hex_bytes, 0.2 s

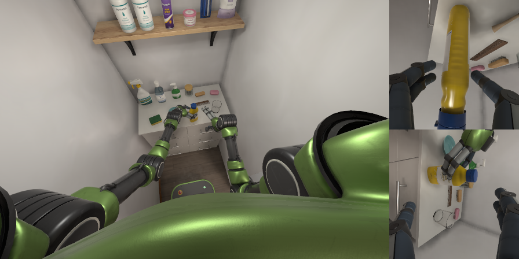R 85 743 461, -44 53 72, -28 -85 46, 126, tips 0 -75 146, 12 74 147, -12 74 147. L -18 833 574, 65 66 37, -50 0 87, 57, tips 0 37 146, 12 -37 147, -12 -37 147. Camera 962, 0 89 45, 100 0 0

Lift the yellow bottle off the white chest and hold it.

8008008008008008000008008008008008008008008008007ED8008238008008009D98007DB800800823800800823800
